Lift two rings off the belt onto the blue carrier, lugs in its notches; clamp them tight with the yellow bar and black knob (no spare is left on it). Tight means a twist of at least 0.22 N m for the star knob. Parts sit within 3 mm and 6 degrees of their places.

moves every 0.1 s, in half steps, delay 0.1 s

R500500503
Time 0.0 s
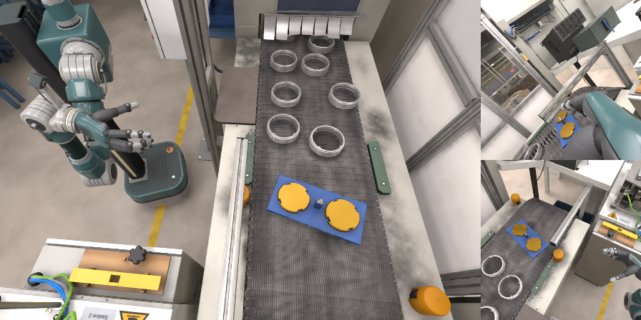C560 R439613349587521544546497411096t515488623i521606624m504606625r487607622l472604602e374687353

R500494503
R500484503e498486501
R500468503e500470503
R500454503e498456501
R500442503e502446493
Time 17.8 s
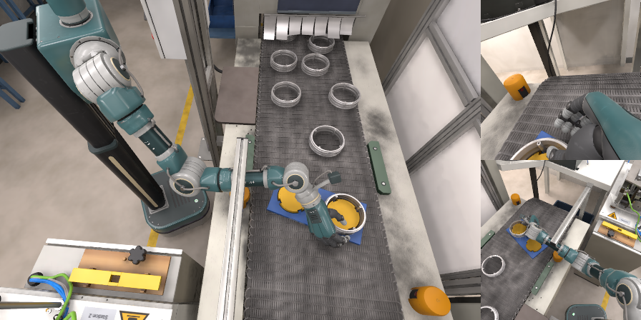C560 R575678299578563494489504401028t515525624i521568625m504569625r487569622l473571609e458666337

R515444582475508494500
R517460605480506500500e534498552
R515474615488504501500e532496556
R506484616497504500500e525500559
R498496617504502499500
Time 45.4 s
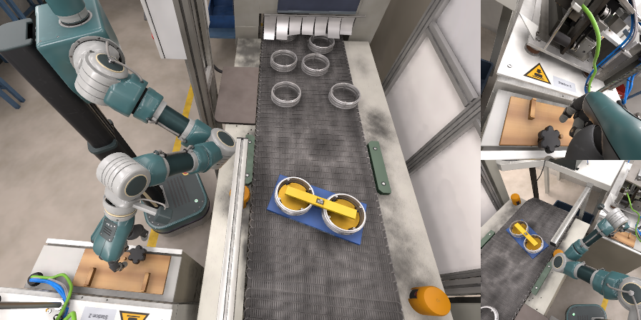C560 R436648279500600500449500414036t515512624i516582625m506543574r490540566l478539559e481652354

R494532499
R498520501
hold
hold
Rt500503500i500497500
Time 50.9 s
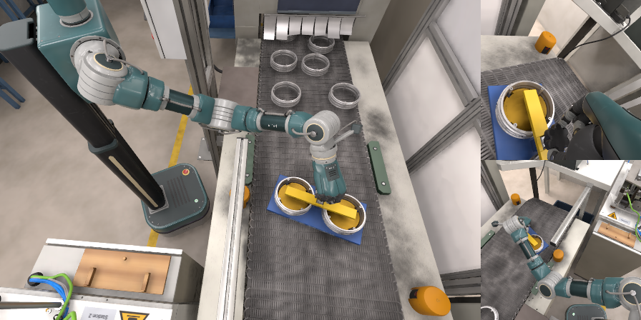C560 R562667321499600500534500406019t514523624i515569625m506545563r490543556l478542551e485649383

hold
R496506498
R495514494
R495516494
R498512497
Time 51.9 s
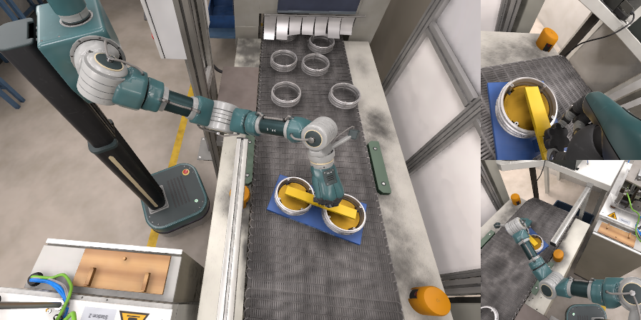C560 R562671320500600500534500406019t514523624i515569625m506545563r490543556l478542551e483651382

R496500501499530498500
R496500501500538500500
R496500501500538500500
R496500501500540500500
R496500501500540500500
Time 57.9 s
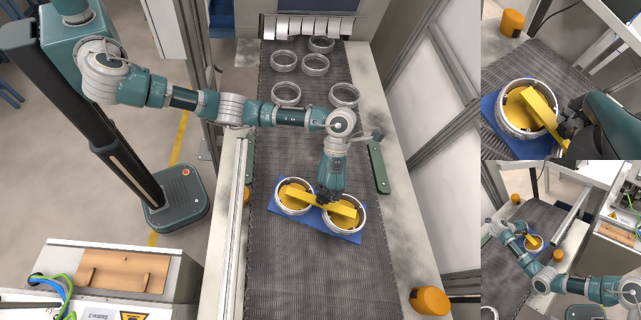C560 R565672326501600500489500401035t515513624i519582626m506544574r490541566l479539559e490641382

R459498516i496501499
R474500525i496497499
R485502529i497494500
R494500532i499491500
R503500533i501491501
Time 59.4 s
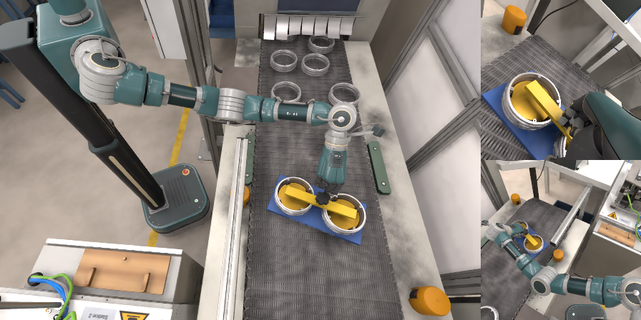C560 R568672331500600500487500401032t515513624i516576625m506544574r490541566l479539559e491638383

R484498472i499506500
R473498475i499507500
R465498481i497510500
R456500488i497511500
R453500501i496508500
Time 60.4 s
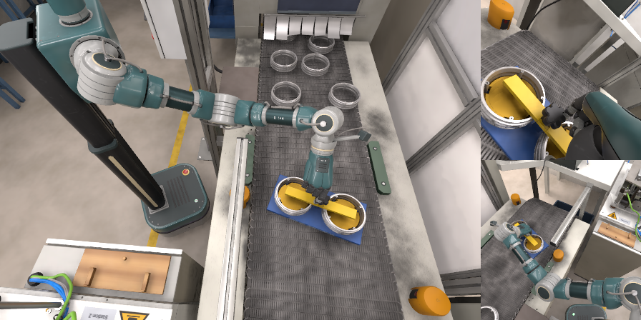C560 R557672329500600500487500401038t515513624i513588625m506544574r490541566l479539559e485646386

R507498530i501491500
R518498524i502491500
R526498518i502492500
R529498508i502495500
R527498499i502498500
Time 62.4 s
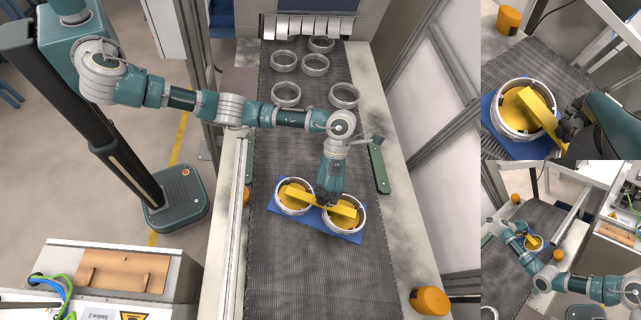C560 R566673325500600500488500401037t515513624i514587625m506544574r490541566l479539559e490640381

R489496498i499494500
R486498498i499493500
R484498499i499493500
R483498501i499493500
R482498503i500493500
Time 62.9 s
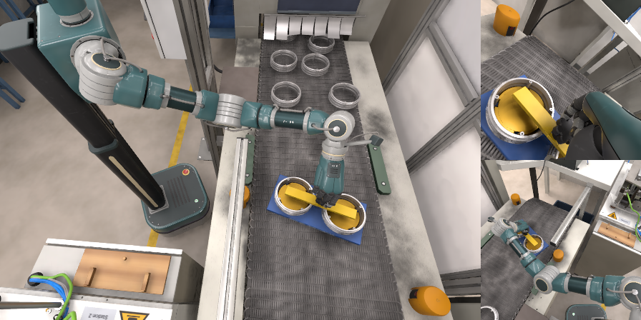C560 R564672324501600500488500401036t515513624i514584625m506544574r490541566l479539559e490641381

R482498506i500492500
R483500508
R483500508i500491500
R484500509i500490499
R484500512
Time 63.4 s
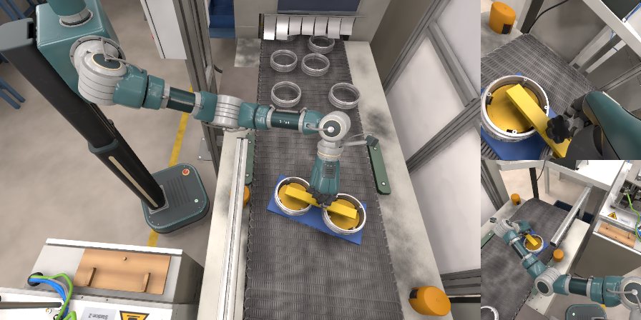C560 R561672324501600500487500401035t515513624i514583626m506544574r490541566l479539559e488644382

R485500514i501490499
R487500513
R488498514
R489498516i501490500e500500513
R491498517i502491500
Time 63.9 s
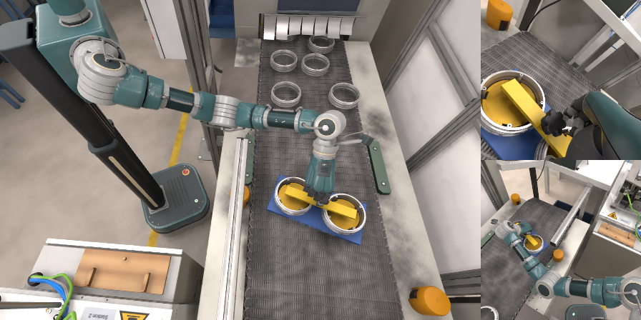C560 R558672325500600500487500401034t515513624i514581625m506544574r490541566l479539559e486646384

R493500518
R495500516
R496500518
R497500520
R497500520
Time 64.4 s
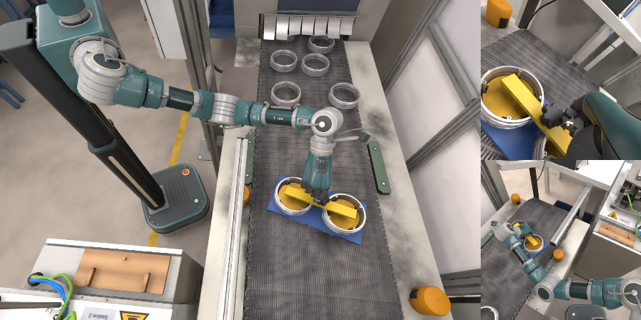C560 R557672328500600500487500401033t515513624i514580625m506544574r490541566l479539559e485647387

R501500517i502493500
R502500516i502495500
R504498515i502498500
R504498515i502500500
R505498514i501502500
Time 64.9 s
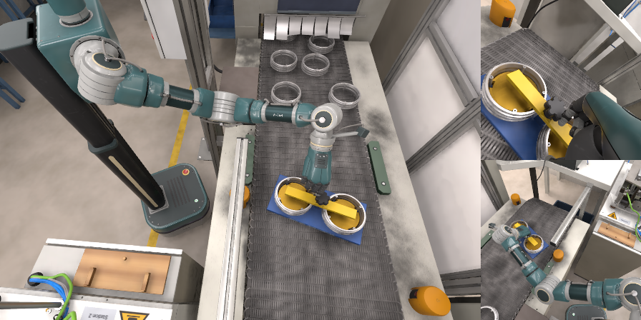C560 R557673332500600500487500401031t515513624i516575625m506544574r490541566l479539559e485646389

R505498514i501502500
R507498512i501503500
R507498510i501503500
R509498508i501503500
R509498506
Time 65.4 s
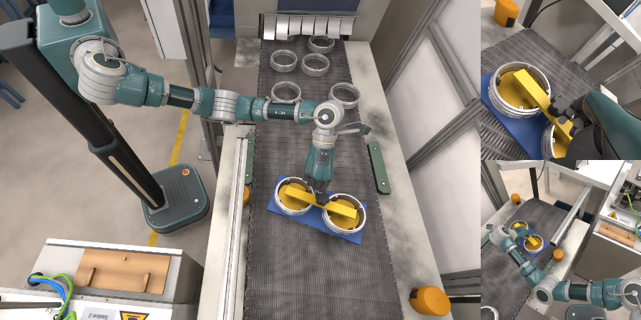C560 R559673334500600500487500401033t515513624i516578625m506544574r490541566l479539559e486645389

R511498504i500503500
R510498503i500503500
R510498503i500504500
R510498500
R510498500i501505501
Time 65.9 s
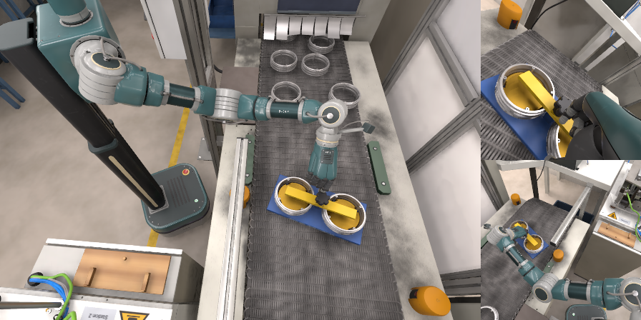C560 R562673335500600500487500401033t515513624i515579625m506544574r490541566l479539559e487643388

R509498498
R508500497
R508500494i501505500
R508500494
R507498492i500506500
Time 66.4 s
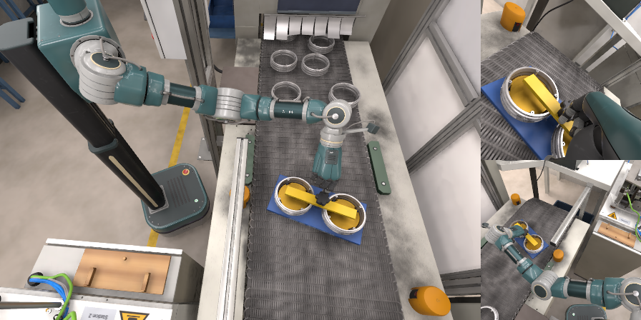C560 R565673334500600500487500401033t515513624i516579626m506544574r490541566l479539559e489641386

hold
Ri499506500
Ri499506499
Ri499506499
hold
R498498497
R500498493i499507500
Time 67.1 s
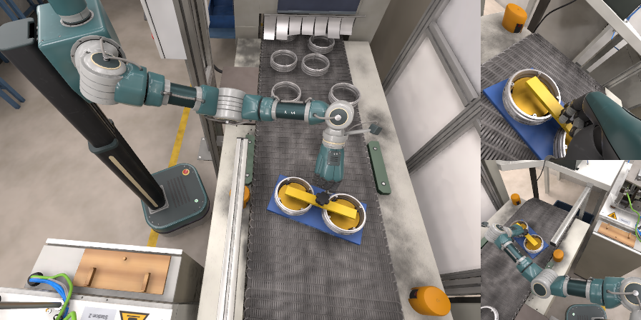C560 R566673333500600500488500401034t515513624i516580625m506544574r490541566l479539559e490640385

R502498489
R503498488
R500498487
R499498488i499506500
R496498488
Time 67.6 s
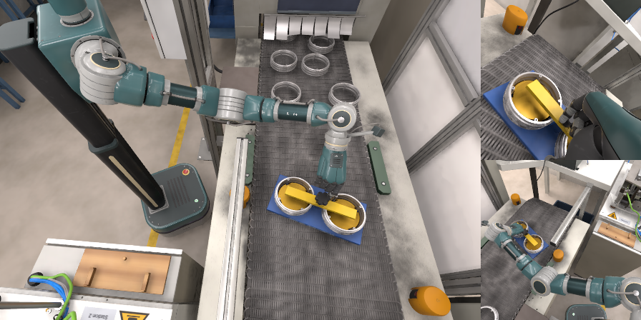C560 R568673331500600500488500401034t515513624i515581625m506544574r490541566l479539559e491638383

R495496486
R493496485
R492498486i498505500
R490498487
R489498488
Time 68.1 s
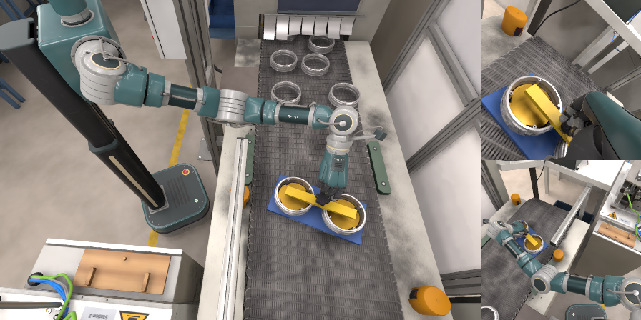C560 R568673328500600500488500401035t515513624i516582626m506544574r490541566l479539559e491638381

R487498490i498502499
R486498491
R485498494i498500499
R484498495
R483498498i498499500
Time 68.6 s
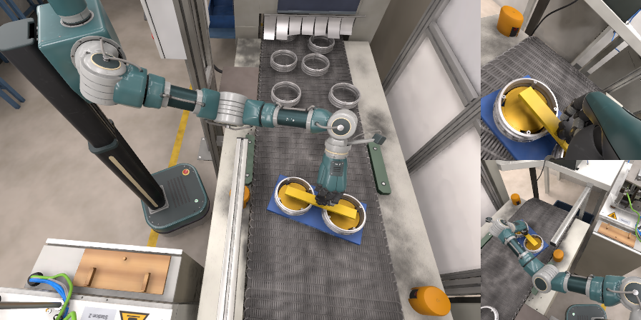C560 R567673325500600500488500401036t515513624i515584625m506544574r490541566l479539559e491639381

R483498498i499498500
R483498501i499496500
R483498501
R482498503i499495500
R482498503i499494500
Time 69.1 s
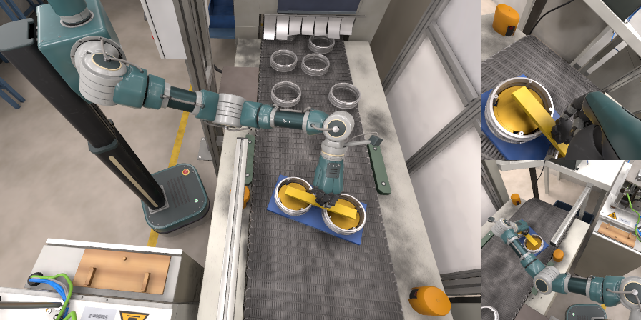C560 R564673324500600500488500401036t515513624i515585625m506544574r490541566l479539559e489642381

R482500506i499493500
R482500506
R482500509i499493500
R483498511i500492500
R484500512
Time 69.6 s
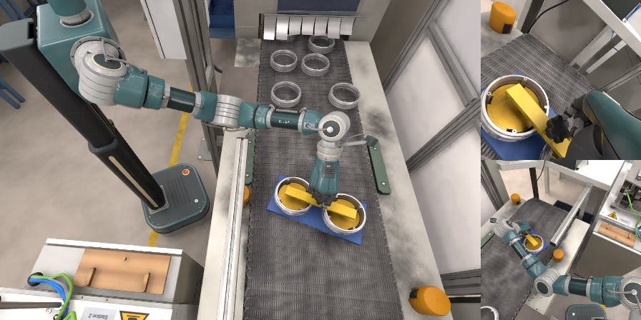C560 R561672324501600500488500401036t515513624i515584625m506544574r490541566l479539559e488644383

R498498501500500500500i500491500
Ri499490500
Ri499490500
hold
Ri501491499
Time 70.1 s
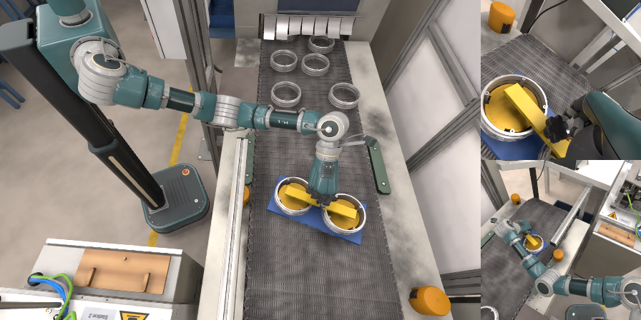C560 R561672323501600499488500401035t515513624i514581626m506544574r490541566l479539559e488644383

hold
R496500508i502491499
R494500512501500502500
R491500514
R488500517
R485500517
R483500518i500489499
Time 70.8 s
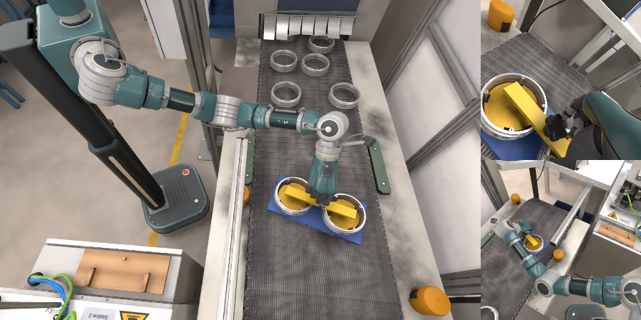C560 R560672324500600500488500401035t515513624i516583625m506544574r490541566l479539559e487645384

R485500519
R497498500500500500500i499487499
hold
Ri499485499
hold
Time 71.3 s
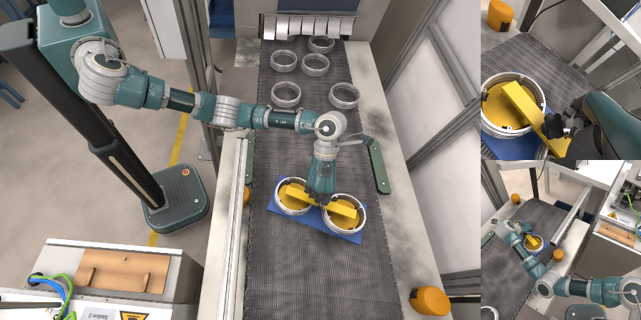C560 R559672324500600499488499401034t515513624i515580625m506544574r490541566l479539559e487646384

R496498508
hold
R495498506i500490499
R492500499501494502500
R490498490501488502500
R492498489502478499500i500492499
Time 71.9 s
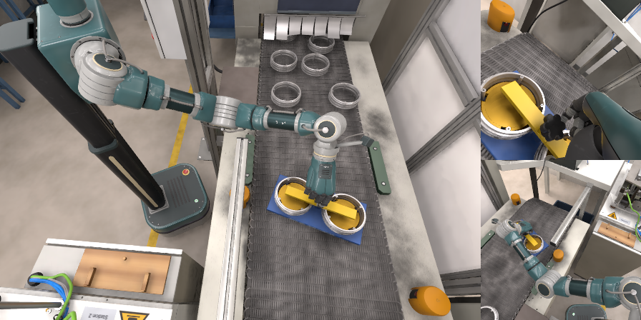C560 R559673323500600499490499400032t515513624i515577625m506544574r490541566l479539559e486646384

R497500492502470499500i500495499
R502500496500464500500i500498500
R506498498500462500500i500501500
R507498500500460500500i500503500
R508498501500460497500i501503500
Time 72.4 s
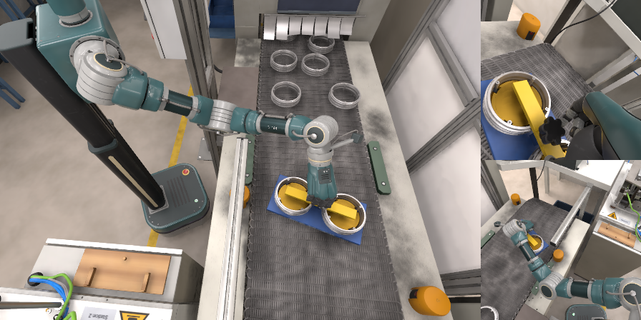C560 R559672321500600500518500402031t515513624i514575625m506544574r490541566l479539559e484650383

R508500504499464498500i501502500
R504498505500468500500t500504500i501499500
R501498504500476500500t500510500i501500500
R498498501502484499500t500512500
Rt500511500
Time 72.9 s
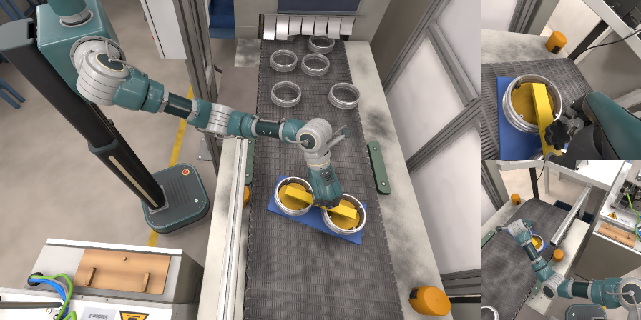C560 R561673321500600500544500410026t515520624i515578625m506544574r490541566l479539559e481654382

Rt501503500i500499500
Rt501504499i501490499m500500499r500500499l500500499
Rt500499500i499498500m500500501r500499500l500500501
Rt500502501i500502501
Rt500508498i500492499m500500499r500500499l500500499
R498498501500502500500t501519495i502479496m500500497r500500497l501500497
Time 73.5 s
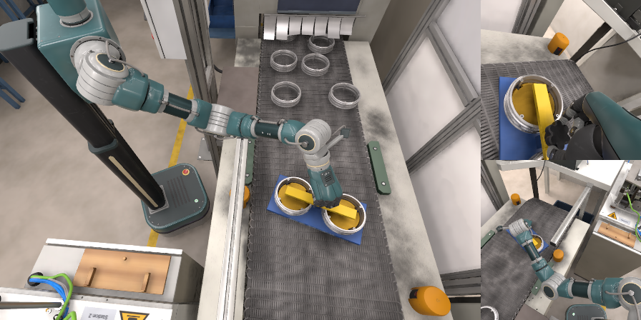C560 R561673321500600500546500411019t515526624i515576625m506544575r490540566l479539560e481654382

R498498501500506500500t501515495i502482496
R497496500499512498500t501512497i501486498m500500497r500500497l501501497
R496498501499518498500t502512497m500500497r500500497
R496498501500524500500t503514496i502486497m500500497r500500497l500500498
R496498501500528500500t504517495i502482496m500500497r500500497l500500498
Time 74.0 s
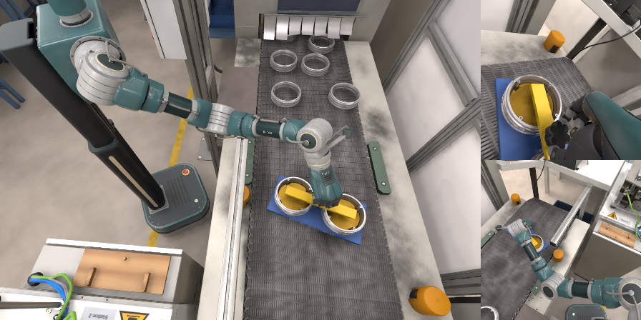C560 R561673321501600500539500408016t514528624i515574625m506544570r490540562l479540556e482653382

R496498501498532501500t505520494i501479495m500500497l500500498
R496496501498526501500t507523492i501476493m500500497r500501497l500501498
R496496501500518500500t508526491i502474492m500500497l500501498
R493496500500514500500t509529489i503471490m500500497l500501498
R493496500500514500500m500501498r499501499
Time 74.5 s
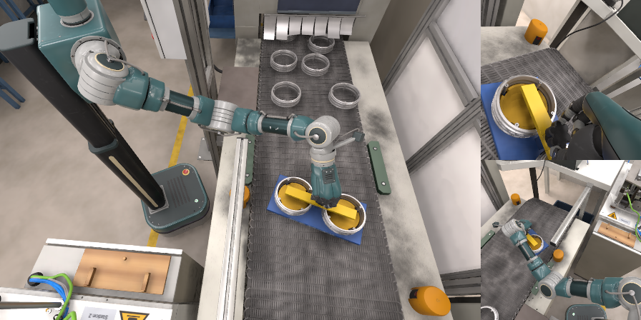C560 R561673321500600500519500402015t511529624i517573625m506544565r491541558l479541553e484650383

R496496501500512500500l500501499
R496496501500512500500t510528489m500501499r499502499
R496496501500512500500
R494496499500512500500
R494496499500512500500t512528489
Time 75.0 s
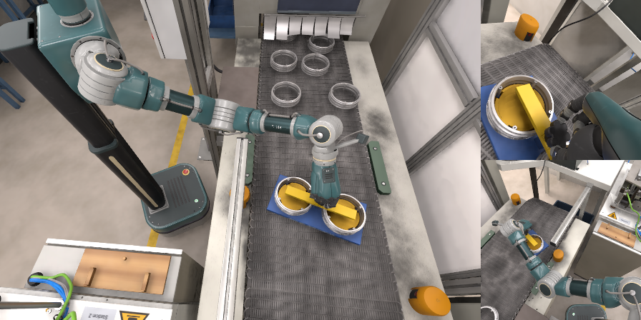C560 R561673321500600500510500400015t511529623i519573625m506545563r490542556l478542551e485648382

R494496499500512500500
R496498501500500500500t513529488i499471490
hold
Rt513528489
Ri502472491
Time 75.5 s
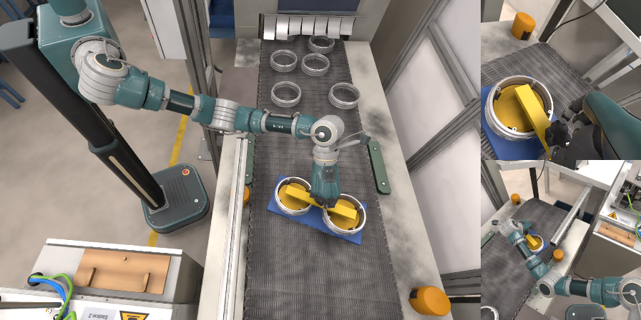C560 R561673321500600500507500400015t513529624i516573625m506545563r490543556l478542551e485648382

hold
Rt512527490i503474492
Rt506514496i502487497
R494496502t499500500i501500500
Rt499499500i499501500
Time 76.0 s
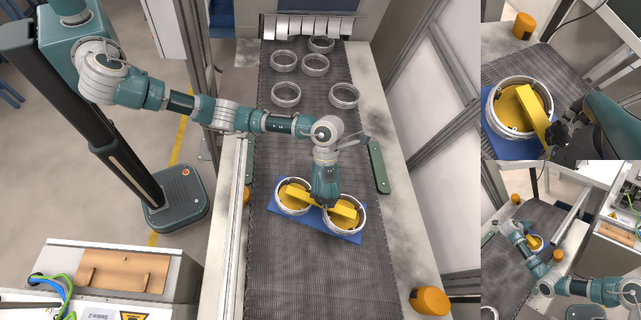C560 R561673321500600500508500400016t514529624i516573625m506545563r490543556l478542551e485648382

R496496501t499498500i499501500
Rt500498500i499501500
Rt500497500i500502500
Rt501487500i500508500m500499505r500498503l500500502
Rt501487500i499511500m500498507r500498506l501498505
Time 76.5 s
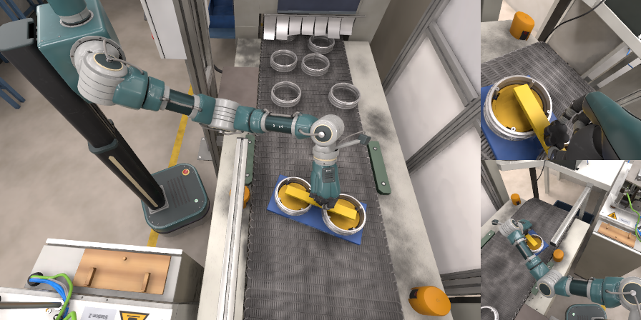C560 R561672321500600500506500400022t513524624i515578625m506545563r490542556l478542551e486648382

Ri499507500m500498508r500498506l501497504
Ri500501500m500500506r500500502l501498504
R497492500t500495500i500501500m500501504r500500502l500500503
R497474500t501491500i501505500r500500502l500500503
R495456504499500496500i500504500
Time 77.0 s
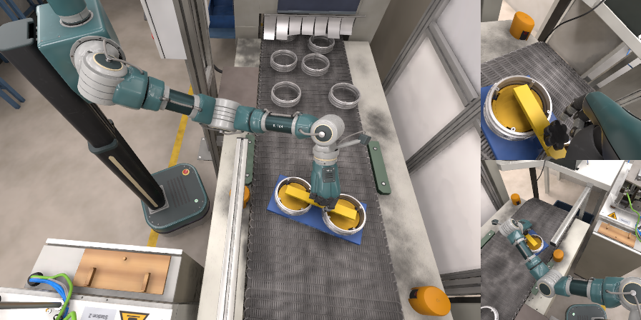C560 R561672321500600500506500400040t514511624i515586625m506544573r490540563l478540557e486648382

R491450512499502486500m500500501r500500502
R483456521499504476500r500500502
R479468526500506467500
R478476527501506464500l500500501
R478482527499506463500
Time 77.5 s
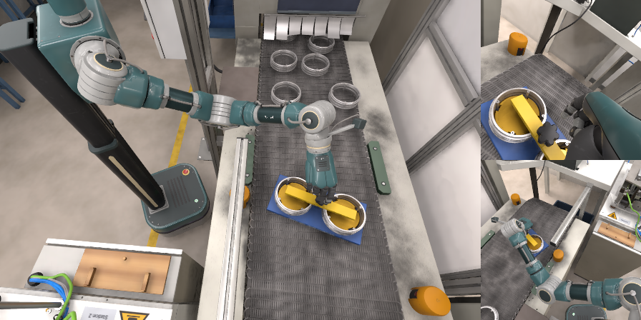C560 R559662325519598499503498400048t515504624i515590625m506544574r490540566l478539559e483649388

R477482525499506463500e458540524
R478482527499506463500e453548511
R478482527499506463500l501500500e452550499
R479484529501506464500e449550496
R478484527501506462500e446548491
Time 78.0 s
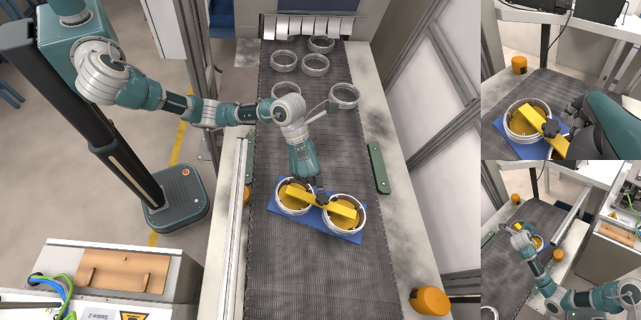C560 R555657332549587496498497400048t515504624i515590625m506544574r490540566l479539560e472660394

R479484529501506462500e444546490
R479486529501506464500e443542485
R481488527500506467500e448538482
R481490525501506472500e454532480
R484494525501504479500e465524484
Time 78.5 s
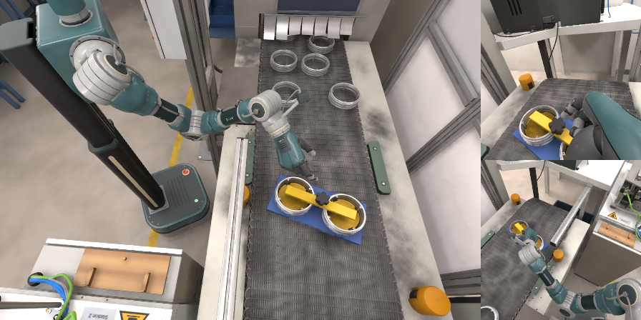C560 R552653339573568493492498400048t515504624i515590625m506544574r490540566l479539560e457672392

R487496523502502486500e476516488
R491498514e488508494
R495498506
hold
R498498501
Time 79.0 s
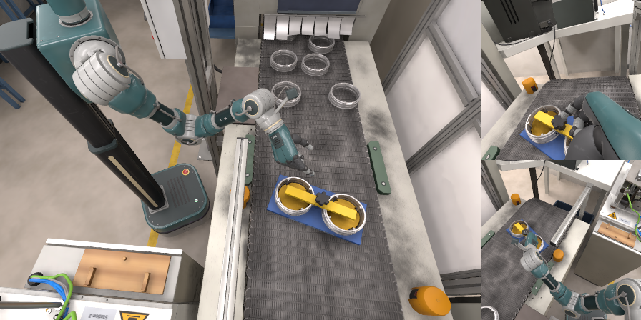C560 R550652342578562492490500400048t515504624i515590625m506544574r490540566l479539560e452676390

hold
hold
hold
hold
hold
